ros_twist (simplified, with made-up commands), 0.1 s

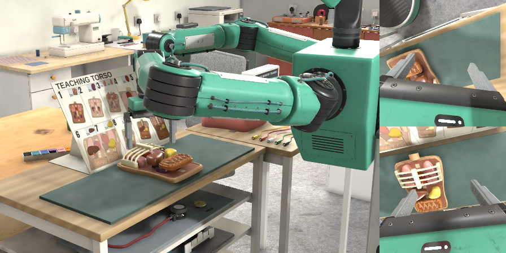R 601 60 948, 1 0 -100, -14 -99 0, 110. L 475 318 941, 0 0 -100, 62 79 0, 110. Camera -296 1529 1411, 46 -84 -29, -88 -47 0

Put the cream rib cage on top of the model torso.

right_twist: {linear: {x: -0.008, y: -0.054, z: 0.044}, angular: {x: 0.00, y: 0.00, z: 0.00}}
right_gripper: {position: 0.110}
left_twist: {linear: {x: 0.000, y: 0.000, z: 0.000}, angular: {x: 0.00, y: 0.00, z: 0.00}}
left_gripper: {position: 0.110}
